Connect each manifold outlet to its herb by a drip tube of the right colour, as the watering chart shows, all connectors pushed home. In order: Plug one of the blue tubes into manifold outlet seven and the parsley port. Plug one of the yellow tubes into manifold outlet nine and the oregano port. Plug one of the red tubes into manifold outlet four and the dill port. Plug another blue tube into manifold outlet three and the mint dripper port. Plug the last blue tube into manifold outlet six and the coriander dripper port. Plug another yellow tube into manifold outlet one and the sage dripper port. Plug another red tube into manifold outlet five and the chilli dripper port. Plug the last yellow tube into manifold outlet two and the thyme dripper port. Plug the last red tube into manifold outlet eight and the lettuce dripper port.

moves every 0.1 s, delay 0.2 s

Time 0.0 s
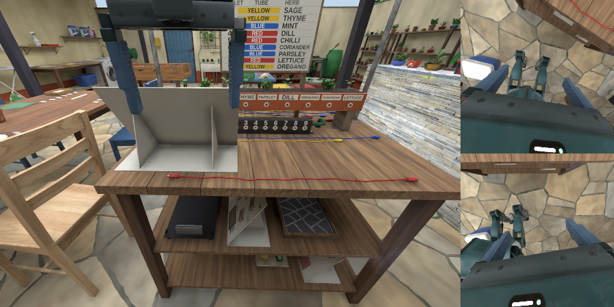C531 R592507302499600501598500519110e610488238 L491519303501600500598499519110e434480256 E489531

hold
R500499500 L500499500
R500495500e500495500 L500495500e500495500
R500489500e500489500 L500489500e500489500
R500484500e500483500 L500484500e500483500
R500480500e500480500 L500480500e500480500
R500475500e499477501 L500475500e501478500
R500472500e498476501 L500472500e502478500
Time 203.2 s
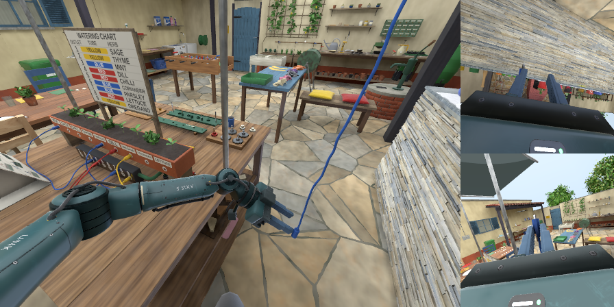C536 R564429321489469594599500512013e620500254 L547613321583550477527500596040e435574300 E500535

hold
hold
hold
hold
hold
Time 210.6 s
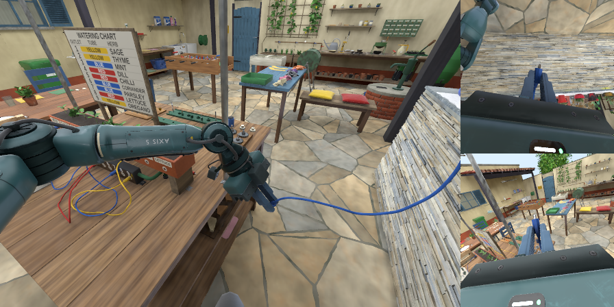C536 R567459321491505599600502509013e626507250 L528588316559579482555478581013e424541304 E500535

R505545498484501499500 L444463499515513513500
R506546498483501499500 L443465499515513513500
R506548497482501499500e505508497 L441467500516513513500
R506549497482502499500 L440468500517513513500
R506549496482502499500 L439471499517514514500e469484469
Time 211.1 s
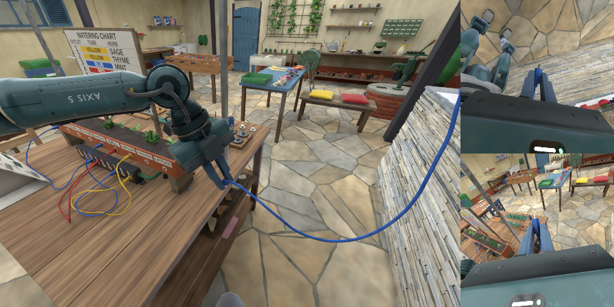C536 R570483320493534594600502506013e629512249 L499569315537593495576472559013e408525294 E500535

R506550496481501499500 L438472499517514515500e469488466
R507550496481501499500 L438472500517514515500e468494464
R507551496481501498500 L438472500517514514500e469500463
R506549495482501498500 L438472500517514514500
R506548495482502499500 L439472501517513514500
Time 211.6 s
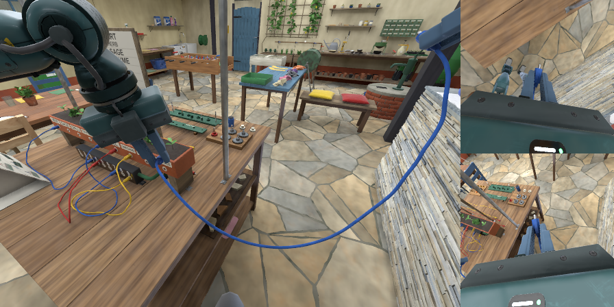C536 R574509318496563578600502503013e631517248 L468554315516597519593478531013e391519277 E500535

R506544495483502499500 L444474501516512513500
R505538496486501499500 L452477500513511512500
R503528497490500499500 L465483500510508509500
R503518498493501500500 L477488500506505506500
R502509499496501500500 L489494500503502503500
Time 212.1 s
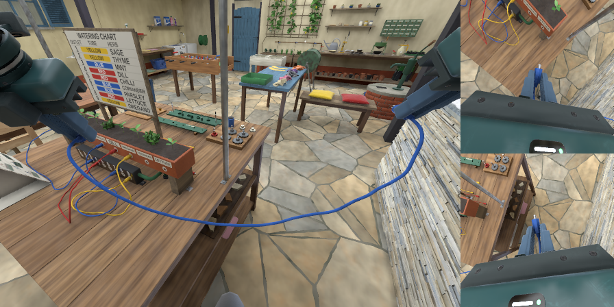C536 R577533316500583556600500500013e633522250 L438541315502589545600495505013e378524259 E500535

L496498500
hold
hold
hold
hold
